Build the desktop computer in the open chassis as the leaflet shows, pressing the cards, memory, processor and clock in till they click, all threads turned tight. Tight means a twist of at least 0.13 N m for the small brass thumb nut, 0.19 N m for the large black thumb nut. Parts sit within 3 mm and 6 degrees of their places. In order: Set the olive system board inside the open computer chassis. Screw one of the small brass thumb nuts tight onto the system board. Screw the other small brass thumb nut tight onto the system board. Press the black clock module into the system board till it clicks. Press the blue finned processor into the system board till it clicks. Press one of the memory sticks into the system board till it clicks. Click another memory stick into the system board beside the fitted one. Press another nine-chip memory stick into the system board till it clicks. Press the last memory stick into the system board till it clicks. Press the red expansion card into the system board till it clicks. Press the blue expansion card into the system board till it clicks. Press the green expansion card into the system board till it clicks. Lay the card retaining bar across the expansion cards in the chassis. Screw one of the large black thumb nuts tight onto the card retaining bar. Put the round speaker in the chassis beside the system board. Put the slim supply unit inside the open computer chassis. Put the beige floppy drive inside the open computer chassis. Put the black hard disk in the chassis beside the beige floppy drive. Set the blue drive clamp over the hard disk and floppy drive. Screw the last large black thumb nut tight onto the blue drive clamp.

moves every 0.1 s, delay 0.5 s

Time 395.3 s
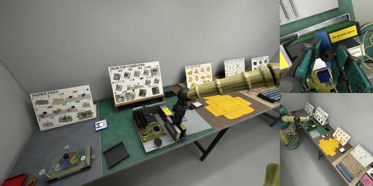C536 R564647370500600500478500403032e645521312 E490535

R499499500500449500500e506510499
R499500500500449500500
R500500500500449500500e505509499
R500500500500449500500e505510499
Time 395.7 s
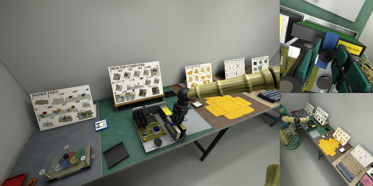C536 R564647369500600500548500412032e648525311 E490535

R499500499500449500500
R499499499500449500500e504507499
R499499500500449500500
R500500500500449500500e504507499
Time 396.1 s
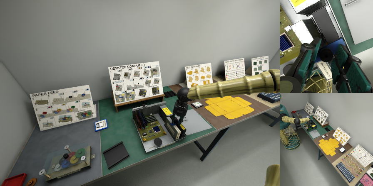C536 R564647369500600500595500470032e650529311 E490535

R500500500500448500500
R499500499500449500500e504507499
R499499500501449500500
R499500500501449500500e503506499
